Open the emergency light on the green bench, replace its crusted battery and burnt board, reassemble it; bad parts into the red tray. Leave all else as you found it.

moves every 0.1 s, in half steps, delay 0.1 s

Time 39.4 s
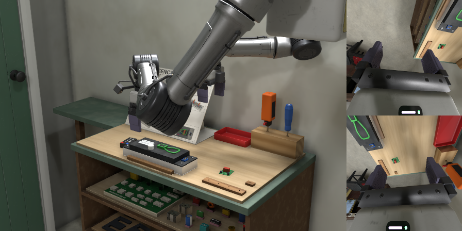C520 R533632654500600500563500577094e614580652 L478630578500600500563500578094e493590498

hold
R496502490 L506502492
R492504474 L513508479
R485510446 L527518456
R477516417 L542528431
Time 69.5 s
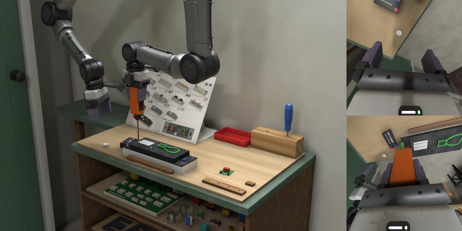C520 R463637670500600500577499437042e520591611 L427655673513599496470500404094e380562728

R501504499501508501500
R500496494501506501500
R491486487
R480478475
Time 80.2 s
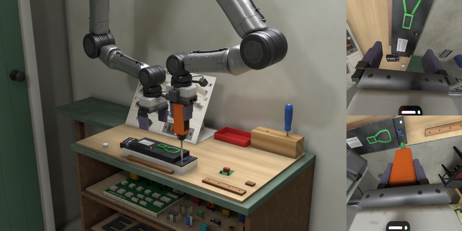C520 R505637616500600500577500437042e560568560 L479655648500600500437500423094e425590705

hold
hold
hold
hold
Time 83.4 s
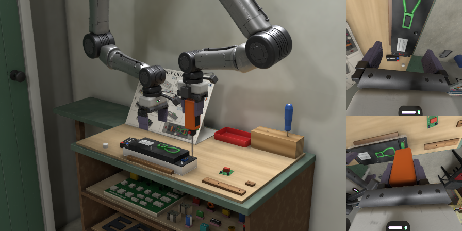C520 R515637628500600499578500437042e565568568 L479655648500600500437500423094e425590705

R499512499
hold
hold
hold
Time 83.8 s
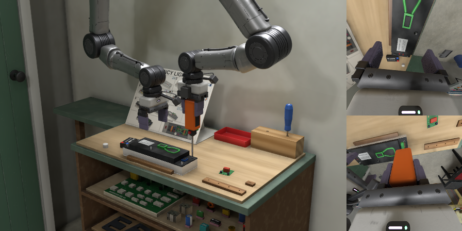C520 R515638628500600499577500436042e565569568 L479655648500600500437500423094e425590705

hold
hold
hold
hold
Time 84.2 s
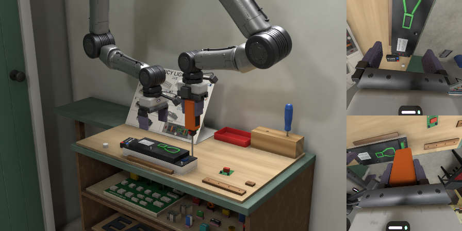C520 R515637628500600500578500437042e565569568 L479655648500600500437500423094e425590705

hold
hold
hold
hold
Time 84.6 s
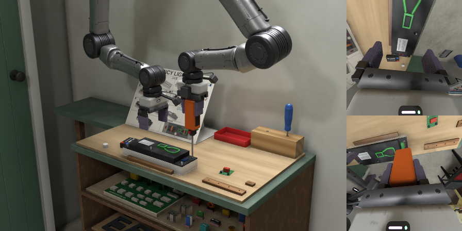C520 R515637628500600500578499437042e565569568 L479655648500600500437500423094e425590705

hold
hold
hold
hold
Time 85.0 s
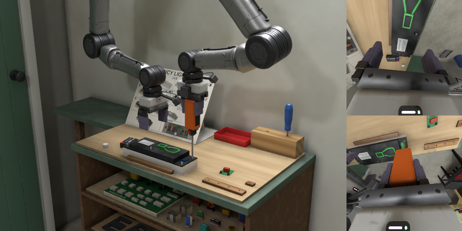C520 R515637628500600499578499437042e565569568 L479655648500600500437500423094e425590705

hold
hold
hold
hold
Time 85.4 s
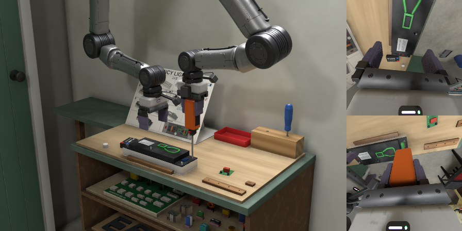C520 R515637628500600499578499437042e565569568 L479655648500600500437500423094e425590705

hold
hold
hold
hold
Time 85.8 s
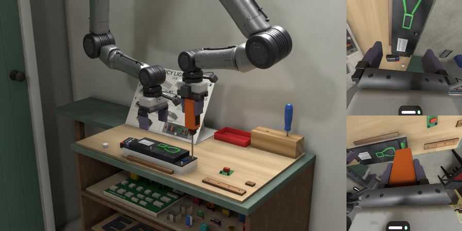C520 R515637628500600500578500437042e565569568 L479655648500600500437500423094e425590705

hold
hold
L500502500
R500514497500502500500 L501510499
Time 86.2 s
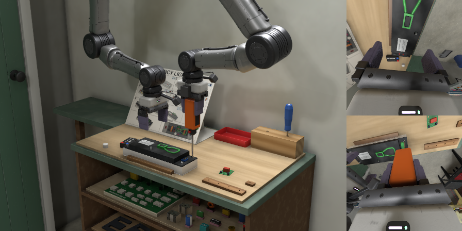C520 R515637628500600500578500437042e565569568 L479655648500600500437500423094e425590705

R501512499500504500500 L503520494
R501504499500506500500 L507536488
R503494500500508500500 L513550482
R512472507 L516558482
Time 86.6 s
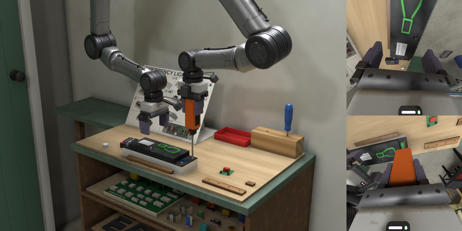C520 R515637628500600500575500434042e565569567 L481662646500600500437500423094e427591702

R526448516 L516558482
R551440529e539472510 L512552486
R570446536e548466516 L507546490
R590464547e550462519 L504540496
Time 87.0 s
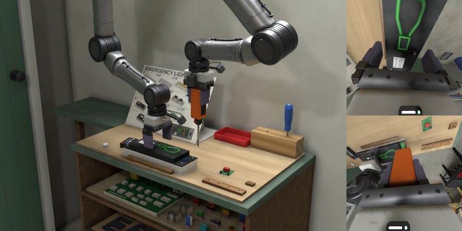C520 R522627632500600500574500433042e569566568 L483672643500600500437500423094e432591697

R600482551500498500500e546464520 L503534500
R606492554e543466523 L500524500
R610496556e539468524 L499516501
R610496556501498499500e536472527
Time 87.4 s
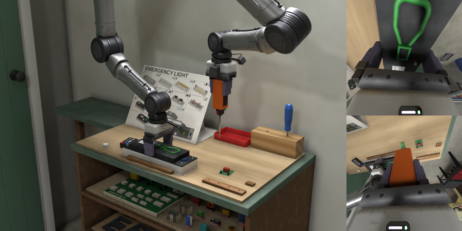C520 R543623643500600500575500434042e579558572 L484678642500600500437500423094e434592693

R610496553e530474529 L500502500
R609496554500498500500e527478532
R609496554500496500500e524482538
R604496553e523484539
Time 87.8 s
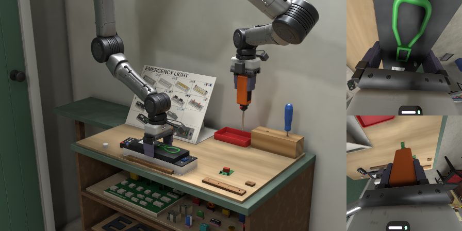C520 R569623656499600500576500435042e587552581 L484679642500600500437500423094e435592693

R595496545
R571496535
R546498523 L500502500500500500460
R522498512 L500500500500500500460
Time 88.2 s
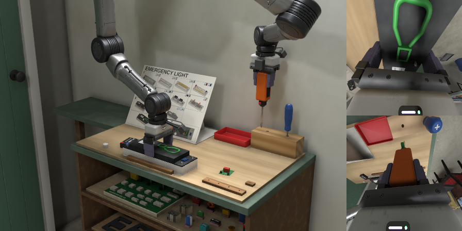C520 R583623663500600500577500436042e589550586 L484679643500600500437500423094e435592693

L500500500500500500460
hold
R499498499500498500500 L500502500500500500490
L500502500500500500490
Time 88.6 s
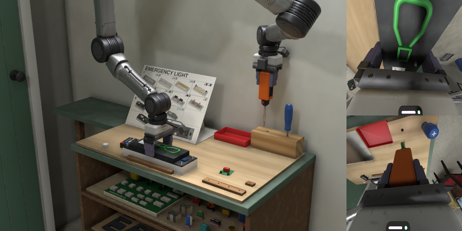C520 R585623665500600500577500436042e590550587 L484679643500600500437500423090e435592693

L500502500500500500490
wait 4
R510502510 L500498500
R518506522 L500496500
R524510532 L500492500
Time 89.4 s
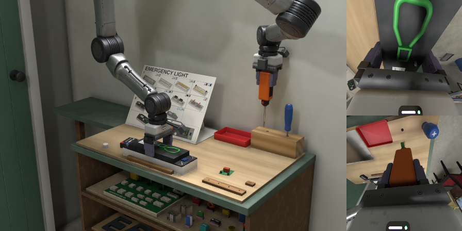C520 R586623666500600500577500437042e590550590 L484679643500600500437500423090e434592693

R526516531 L500488500
R518522522 L501486499
R508524512 L501486499
R501524501 L500488500
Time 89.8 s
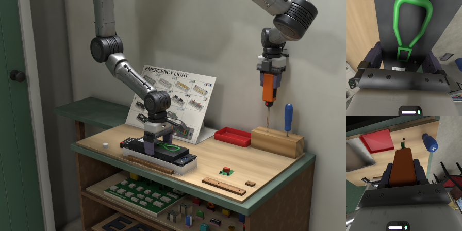C520 R590626671500600500577500436042e589552594 L484677642500600500437500423090e434592694

R500522500 L499492501e501500510
R500518500 L501496501
R501514499
R501510499
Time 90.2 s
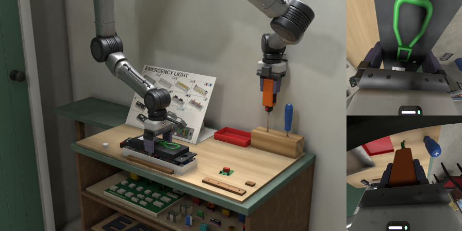C520 R590632671500600500577500436042e587554596 L484675643500600500437500423090e434592695

R500506500
R501502501
hold
hold
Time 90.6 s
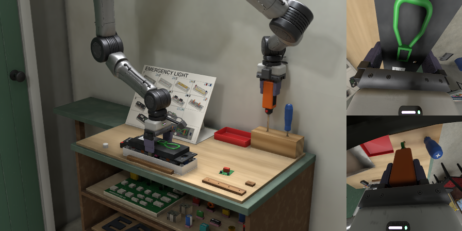C520 R590633671500600500577500436042e587555596 L484675643500600500437500423090e434592695

hold
R500508500 L500488500
R500520500 L500476500
R500536500 L503460503
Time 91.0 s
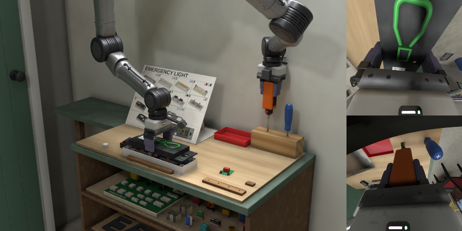C520 R591635671500600500577500437042e587555597 L484673642500600500437500423090e434592696

R500544500 L510450507
R501542499e490512515 L525458523
R501530501e494508514 L538476541
R503518500 L558494558
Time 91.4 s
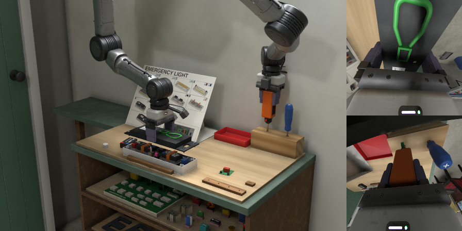C520 R590644671500600500577500437042e584558599 L487665646500600500437500423090e432591699

R501510499500500500520 L569506567
R500504500 L569516567
L563524561
L547540547
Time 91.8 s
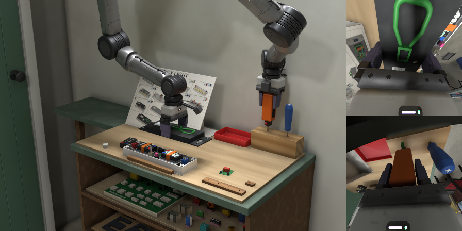C520 R591646671500600500577500436056e583559600 L502668661500600500437500423090e442590706

L532552531
L516560518
L510558510
L504548504
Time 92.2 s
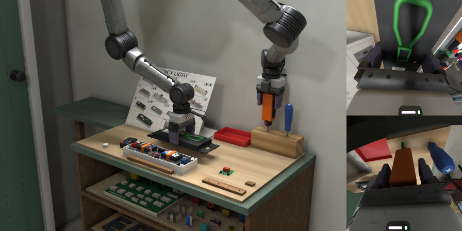C520 R590646671500600500577500437062e583559600 L506680666500600500437500423090e448590703

L501534501
L500522500
L499516501
L500510500
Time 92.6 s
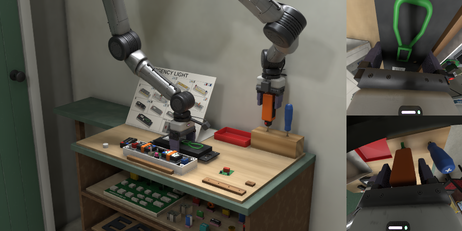C520 R590646671500600500577500437062e583559600 L506686666500600500437500423090e451590700

L501506499500500500510
hold
hold
hold
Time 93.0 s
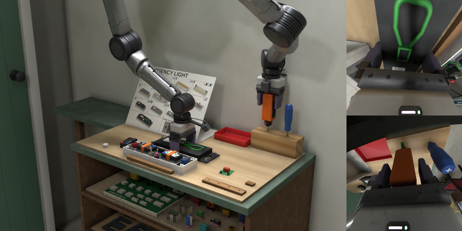C520 R590646671500600500577500437062e583559600 L507687666500600500437500423093e452590699

hold
hold
R493488490 L500492500
R484474480 L499480501e494498520
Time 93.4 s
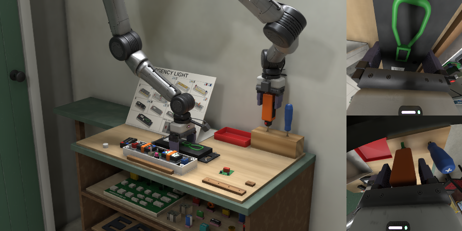C520 R590645671500600500577500437062e583559600 L506686666500600500437500423094e452590699

R469460464500498500500 L497462500500498500500
R453454453500496500500 L490450501500496500466
R438466446500492500500 L466448499500490500500
R429484448500488500500 L443450498500482500500
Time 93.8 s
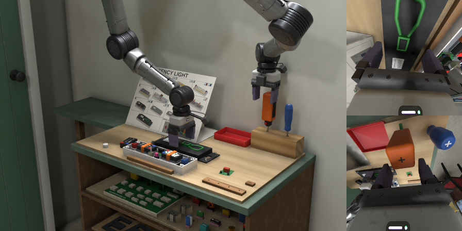C520 R583637663500600500579500438062e585556591 L505678666500600500438500421093e448590704

R422504452499484501500 L415454500500472500500
R422514455499482501500e490504471 L398458500500466500500
R421518456500482500500 L387462499500462500500
R422516458500482500500 L388462498500462500500
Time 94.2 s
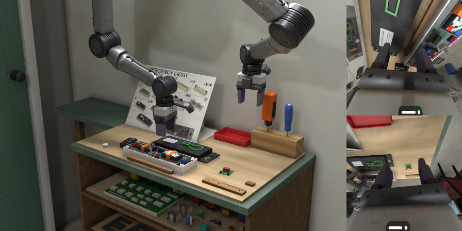C520 R565638652500600500586500449062e583557581 L484667665500600500459500409060e424589710

R422516455500482500500 L392464499500464500500
R422516455500482500500 L404468500500466500500
R424516457500482500500 L428476499500474500500
R423518459500480500532 L453484500501484501500
